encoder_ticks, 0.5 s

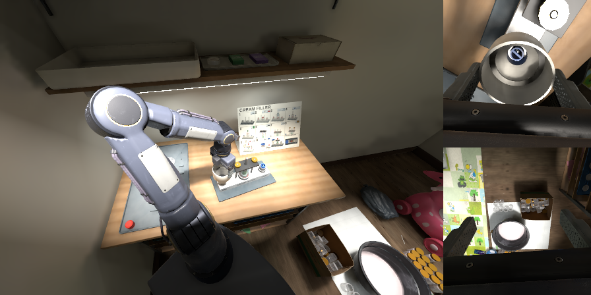R joints -20 -8 -25 102 -24 84 26, 326 -344 342, 0 0 -100, 47 88 0, 110. L joints 81 11 72 124 -39 55 -172, 322 322 174, 0 0 -100, -8 -100 0, 91. Torso joints 556. Base. Head 43 47. Camera 30 55 749, 50 46 -73, 68 -73 0
1820,1956,1767,3207,1780,3009,2342,110,2975,2178,2866,3457,1609,2676,93,91,556,0,0,2048,2537,2585

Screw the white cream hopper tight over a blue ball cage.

1820,1956,1767,3208,1779,3008,2342,110,2973,2181,2864,3457,1608,2677,93,106,557,0,0,2048,2536,2585
